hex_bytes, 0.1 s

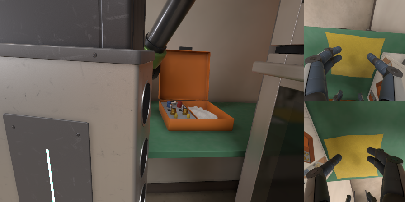R -271 223 917, 1 100 -1, 8 -1 -100, 61, tips 0 -40 145, 12 38 147, -12 39 147. L -457 222 902, 0 100 -1, -8 1 100, 62, tips 0 40 145, 12 -39 146, -12 -39 147. Base. Camera 343, 1 27 96, 100 -5 0

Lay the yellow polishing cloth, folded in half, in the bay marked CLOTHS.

80E7FC8BF7FF7F87F18338008008008008008008008008007FB8058C3800800800819800800800800800800800800800800800800
